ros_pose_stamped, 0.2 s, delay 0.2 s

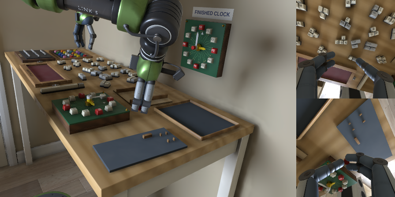R 296 -301 884, -13 10 -99, -59 -81 -1, 3, tips 0 -12 129, 12 8 130, -12 8 130. L 377 261 955, 0 -1 -100, 26 -97 1, 50, tips 0 34 145, 12 -34 146, -12 -33 147. Base. Camera -10 -746 1129, 56 74 -37, 81 -58 6
right_pose: {position: {x: 0.2962, y: -0.3015, z: 0.8845}, orientation: {x: -0.948, y: 0.308, z: 0.077, w: 0.028}}
right_gripper: {position: 0.0025}
right_thumb: {thumb_x: 0.0000, thumb_y: -0.0118, thumb_z: 0.1292}
right_index: {index_x: 0.0115, index_y: 0.0079, index_z: 0.1303}
right_middle: {middle_x: -0.0115, middle_y: 0.0078, middle_z: 0.1301}
left_pose: {position: {x: 0.3771, y: 0.2612, z: 0.9547}, orientation: {x: 0.991, y: 0.132, z: 0.001, w: 0.003}}
left_gripper: {position: 0.0505}
left_thumb: {thumb_x: 0.0000, thumb_y: 0.0340, thumb_z: 0.1453}
left_index: {index_x: 0.0115, index_y: -0.0337, index_z: 0.1462}
left_middle: {middle_x: -0.0115, middle_y: -0.0334, middle_z: 0.1466}
base: {forward: 0.0000, left: 0.0000, turn_left: 0.000}

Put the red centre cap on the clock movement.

right_pose: {position: {x: 0.2478, y: -0.1989, z: 0.8889}, orientation: {x: -0.995, y: 0.008, z: 0.095, w: 0.023}}
right_gripper: {position: 0.0000}
right_thumb: {thumb_x: 0.0000, thumb_y: -0.0105, thumb_z: 0.1286}
right_index: {index_x: 0.0115, index_y: 0.0070, index_z: 0.1299}
right_middle: {middle_x: -0.0115, middle_y: 0.0064, middle_z: 0.1295}
left_pose: {position: {x: 0.3769, y: 0.2615, z: 0.9546}, orientation: {x: 0.991, y: 0.132, z: 0.001, w: 0.003}}
left_gripper: {position: 0.0502}
left_middle: {middle_x: -0.0115, middle_y: -0.0336, middle_z: 0.1466}
base: {forward: 0.0001, left: 0.0000, turn_left: 0.000}
